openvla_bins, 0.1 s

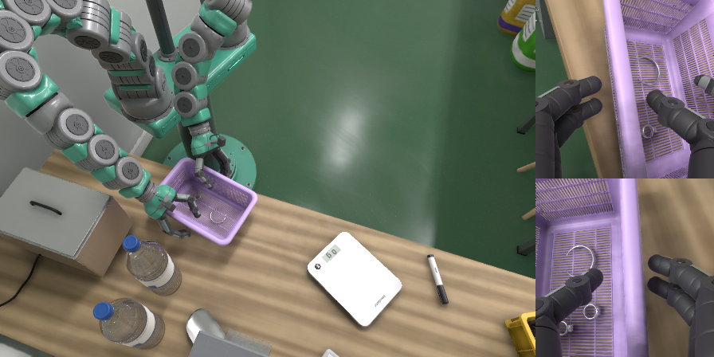R -220 125 1023, 58 57 58, -50 81 -31, 42, tips 0 -29 145, 12 30 147, -12 30 147. L -154 6 1091, 27 92 28, -60 39 -70, 42, tips 0 30 145, 12 -29 147, -12 -29 147. Camera 1816, 1 -49 -87

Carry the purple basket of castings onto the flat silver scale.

128 128 128 128 128 128 66 128 129 128 128 127 128 128 127 128 128 128 128 128 128 128 66 128 127 128 128 129 128 128 129 128
